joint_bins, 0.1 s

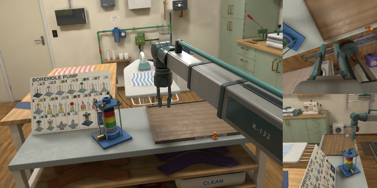R joints -16 98 139 139 0 -98 35, 750 205 174, 0 0 -100, -33 -95 0, 25. Torso joints 663. Camera -205 356 581, 94 -5 -35, -9 -99 -8

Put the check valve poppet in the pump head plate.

134 126 124 124 128 131 104 66 128
